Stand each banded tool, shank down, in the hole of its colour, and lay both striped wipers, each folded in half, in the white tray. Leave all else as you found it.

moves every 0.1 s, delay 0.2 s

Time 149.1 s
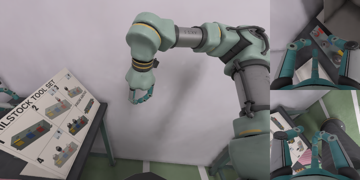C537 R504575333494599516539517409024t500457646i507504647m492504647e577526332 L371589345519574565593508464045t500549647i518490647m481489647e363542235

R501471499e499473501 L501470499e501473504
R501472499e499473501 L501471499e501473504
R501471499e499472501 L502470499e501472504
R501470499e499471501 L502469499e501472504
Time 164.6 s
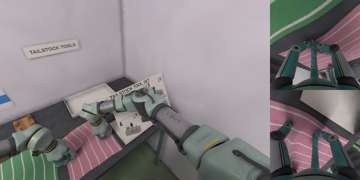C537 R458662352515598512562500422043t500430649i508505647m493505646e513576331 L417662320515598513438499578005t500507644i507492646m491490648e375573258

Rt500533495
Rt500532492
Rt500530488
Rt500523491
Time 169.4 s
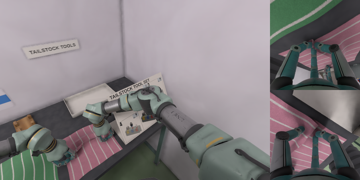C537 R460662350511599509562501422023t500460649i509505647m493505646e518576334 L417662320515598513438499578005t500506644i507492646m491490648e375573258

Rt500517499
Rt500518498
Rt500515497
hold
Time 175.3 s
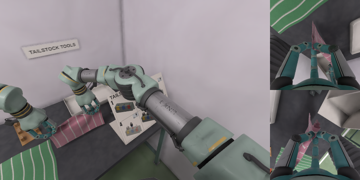C537 R445621363515598512562500422005t500490647i508507647m491507647e500552326 L404621331515598512438500578004t500504643i507489647m491490648e373550257

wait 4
B501499501
B505494505
B512484512
B520474519
B528465525
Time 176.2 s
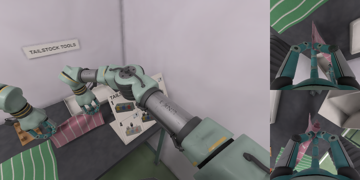C537 R445621364515598512562500422005t500490647i508507647m491507647e500552327 L404621331515598512438500578004t500504643i507489647m491490648e374550258

B534458530
B539452535
B542449538
B543448540
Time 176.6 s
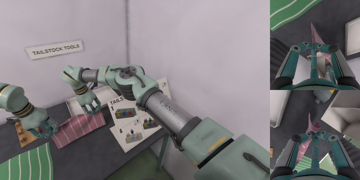C537 R446621365515598512562500422005t500490647i508507647m491507647e501552328 L405621332515598512438500578004t500504643i508489647m491490648e374551260

B543449539
B541451537
B537455534
B531461529
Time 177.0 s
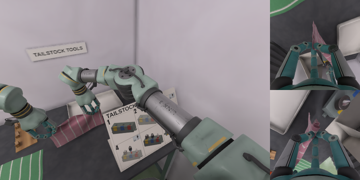C537 R445621363515598512562500422005t500490647i508507647m491507647e499552326 L403621330515598512438500578004t500504643i508489647m491490648e373550257

B525469523
B517478516
B509489508
hold
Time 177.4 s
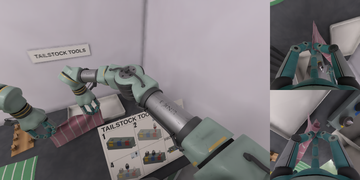C537 R445621362515598512562500422005t500490647i508507647m491507647e499551325 L404621330515598512438500578004t500504643i508489647m491490648e372550255

hold
hold
hold
hold
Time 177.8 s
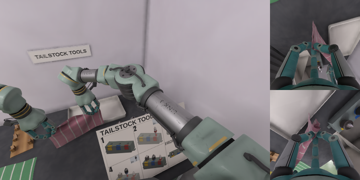C537 R445621363515598512562500422005t500490647i508507647m491507648e500551326 L404621330515598512438500578004t500504643i508489647m491490648e373550256

hold
hold
hold
hold
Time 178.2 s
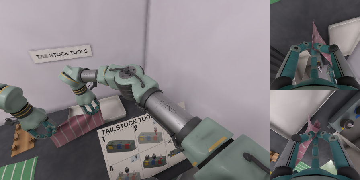C537 R445621364515598512562500422005t500490647i508507647m491507648e500552326 L404621331515598512438500578004t500504643i508489647m491490648e373550257

hold
hold
hold
R503499499
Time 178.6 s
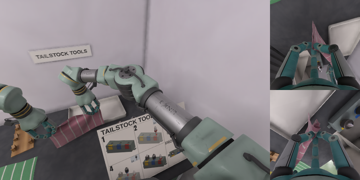C537 R445621363515598512562500422005t500490647i508507647m491507648e500551326 L404621330515598512438500578004t500504643i508489647m491490648e373550257

hold
hold
hold
hold
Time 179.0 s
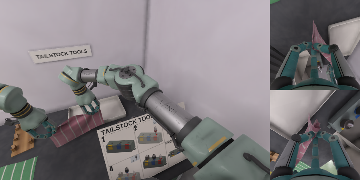C537 R445621363515598512562500422005t500490647i508507647m491507648e500552326 L404621331515598512438500578004t500504643i508489647m491490648e373550257

hold
hold
hold
hold
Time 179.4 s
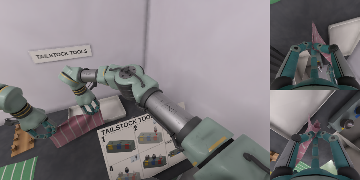C537 R445621363515598512562500422005t500490647i508507647m491507648e500551326 L404621331515598512438500578004t500504643i508489647m491490648e373550257

hold
hold
R504497503502500502500 L502497504502501501500
R505495509504501504500 L502495511505501503500
R507492517507502507500 L503492521509502505500
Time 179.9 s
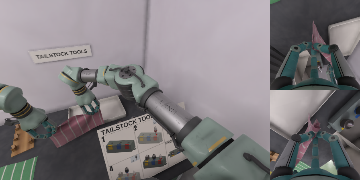C537 R445621363515598512562500422005t500490647i508507647m491507648e500551326 L404621331515598512438500578004t500504643i508489647m491490648e373550257

R508491523510502509500 L504490529511503507500
R510489529513503511500 L504488537515505509500
R511487534515503513500 L505487544517506510500
R512487538516504515500 L504486548519506511500
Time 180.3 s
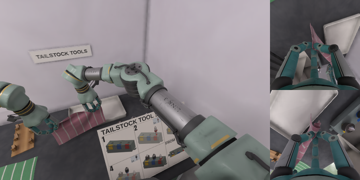C537 R446620368510598518561509421005t500490647i508507647m491507647e505550329 L404620336511597519440491579004t500504643i508489647m491490648e375550259

R512487540517504516500 L505487550520506512500
R512490541518504516500 L504489551520506512500
R511491541518504516500 L505491551521506512500
R511494541518504516500 L504493552521506512500
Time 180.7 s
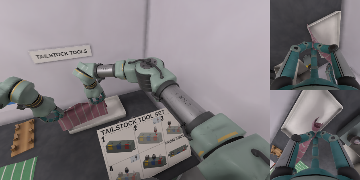C537 R449616381496593535554532422005t500490647i508507647m491507647e517549335 L405616352502593538447469579004t500504643i508489647m491490648e378550264

R511495542518503516500 L504495552521506512500
R511498542518503516500 L504497552521506512500
R511500541518503516500 L504499551521506512500
R511503541518504516500 L504502550521506512500
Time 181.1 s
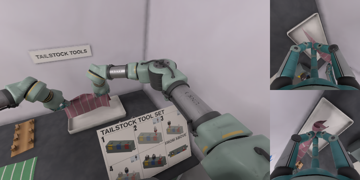C537 R452613396482582554543556429005t500490647i508507647m491507647e527552338 L405614370494581558458445572004t500504643i508489647m491490648e384553271

R510507539517504515500 L502507548519506511500
R506515534513503512500 L501515541516505509500
R503524527509502508500 L499524532511503506500
R499531518 L497532521
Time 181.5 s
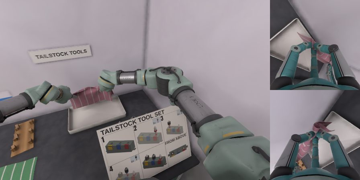C537 R454614410471566570529575441005t500490647i508507647m491507647e534561339 L406614388489565575472425560004t500504643i508489647m491490648e391561277

R498534510 L497535512e526527513
R500534502499500500500 L499535502500500500500
R502533495497500499500 L502534494498500499500
R505532488493500497500 L505532487496500498500
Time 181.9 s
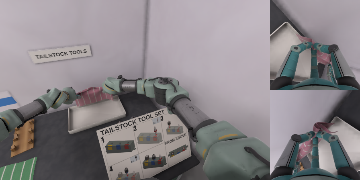C537 R454623418468558575522581446005t500490647i508507647m491507647e532571338 L405623398488557581477419554004t500504643i508489647m491490648e399572282

R507531482491500496500 L507531482493500497500
R509529478487500494500 L509530478491500497500
R510528476485500493500 L510529475489500496500
R511527475483500493500 L511528474488500495500
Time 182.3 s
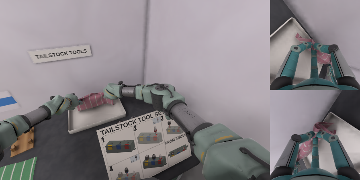C537 R455635416470564571524577441005t500490647i508507647m491507647e530576336 L406634396489560579476421557004t500503643i508489647m491490648e401577282

R510526474482500493500 L511527473488500494500
R511524473482500492500 L511525472488500495500
R511521472482500492500 L512522471488500495500
R512517472484500493500 L513517471488500495500
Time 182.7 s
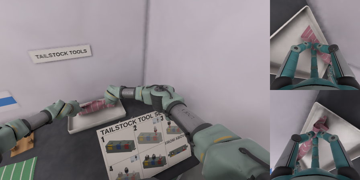C537 R459645408475577558530564429005t500490647i508507647m491507647e530577336 L409645388493570571472430566004t500503643i508489647m491490648e400579281

R512513473485500494500 L512513472489500496500
R511509476488500495500 L510510476491500497500
R509506481490500496500 L508507481493500497500
R505503487 L506504488
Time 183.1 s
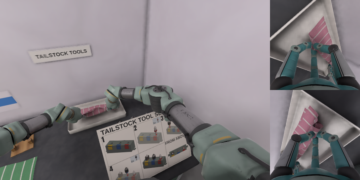C537 R462652400482589543534546418005t500490647i508507647m491507647e529577336 L413652379497579561468442575004t500503643i508489647m490490648e398579279

R503501493 L503501493
hold
hold
hold
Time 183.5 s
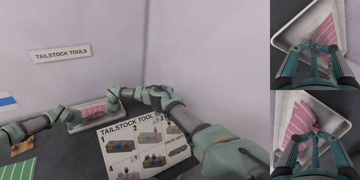C537 R464654395485593535535538415005t500490647i508507647m491507647e529577336 L415654375499583556467447578004t500503643i508489647m490490648e396579278

hold
hold
hold
L501497498
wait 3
Lt500508503
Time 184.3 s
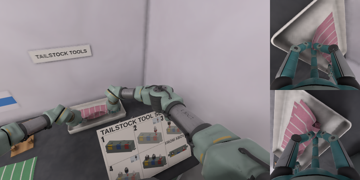C537 R464654395485593535535538414005t500490647i508507647m491507647e529577336 L415654374499583556467447578004t500503643i508489647m490490648e396578278

Lt500513502
Lt500520506
Lt500525507
Lt500525505
Lt500526503
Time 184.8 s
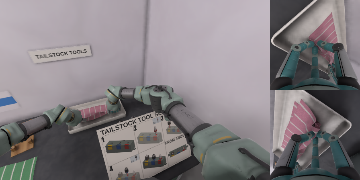C537 R464654395485593535535538414005t500490647i508507647m491507647e529577336 L415654374499583556467447578011t500520647i509494647m491495647e396578278

Lt500526500
Lt500526498
Lt500526495
Lt500520496
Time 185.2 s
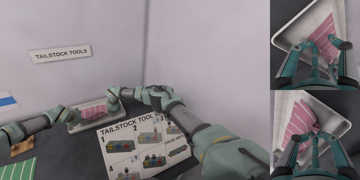C537 R464654395485593535535538414005t500490647i508507647m491507647e529577336 L415654374499583556467447578034t500554651i509494647m491495646e396578278

Lt500513497
Lt500507499
hold
hold
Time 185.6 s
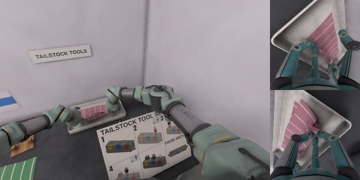C537 R464654395485593535535538414005t500490647i508507647m491507647e529577336 L415654374499583556467447578050t500578647i509494647m491495646e396578278

Rt500491498
Rt500489499
Rt500475506
Rt500475505
Rt500475503
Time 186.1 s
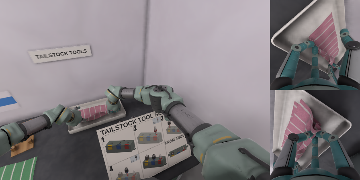C537 R464654395485593535535538414009t500484646i509506647m491506647e529577336 L415654374499583556467447578051t500580647i509495647m491495646e396578278

Rt500474500
Rt500474498
Rt500474496
Rt500479496
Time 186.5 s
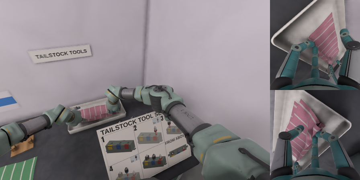C537 R464654395485593535535538414030t500452651i509505647m491505647e529577336 L415654374499583556467447578051t500580647i509495647m491495646e396578278

Rt500486497
hold
hold
hold
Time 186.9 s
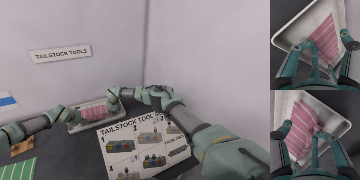C537 R464654395485593535535538414049t500423647i509505647m491505647e529577336 L415654374499583556467447578051t500580647i509495647m491495646e396578278

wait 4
R502489495 L502489495
R504479491 L504480492e494486499
R505469488 L505469488e489478498
R506464485 L506464486
R506462484 L505462483
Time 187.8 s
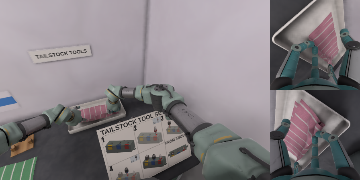C537 R465652394485593535535538415050t500420647i509505647m491505647e531576337 L416652373499583556467447578051t500580647i509495647m491495646e395577278

R504462480499500499500 L503462479498500500500
R497468469497500498500 L497468469495500500500
R489477457495500498500 L489476458492500500500
R481487445493500497500 L481487447489499500500
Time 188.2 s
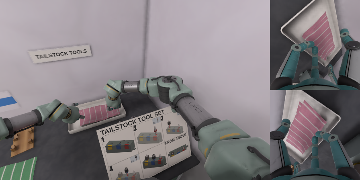C537 R466641389485592535535538415050t500420647i509505647m491505647e537567339 L417640369499583556467447578051t500580647i509495647m491495646e389568275

R476495439492500497500 L476495441487499499500
R474499437491500496500 L474500438486499499500
R474501437491500496500 L473501437486499499500
R473501437491500496500 L474501437485499499500e477486469
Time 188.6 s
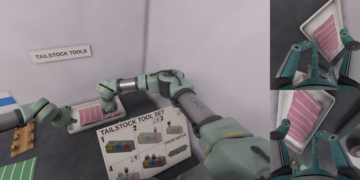C537 R461635374488595529536532412050t500420647i509505647m491505647e535562340 L412635354498588547466455583051t500580647i509495647m491495646e380560267

R474502437491500496500 L474501438485499499500
R474502437492501497500 L474501438485499499500
R474502437492501497500 L474502438485499500500
R474502436491500497500 L474502438485499500500
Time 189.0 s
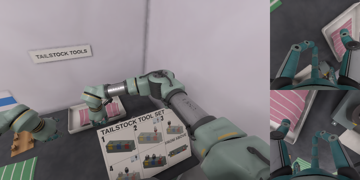C537 R452636353492598519537521410050t500420647i509505647m491505647e526562338 L403636333499595532465469589051t500580647i509495647m491495646e372556256

R474501437491500496500 L474501439486499500500
R475501438491500497500 L475502440486499499500
R476501441492500497500 L476501442486499499500
R480501449493500497500 L480501450488499499500
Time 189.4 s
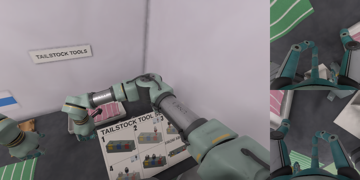C537 R443637332496599510537511408050t500420647i509505647m491505647e514563334 L394637313499599516464484592051t500580647i509495647m491495646e366553244

R484501460495500498500 L485500461490499500500e495495483
R491500476 L492500476494500500500e498497492
R497499488498500500500 L497499488e500498499
Le500499500
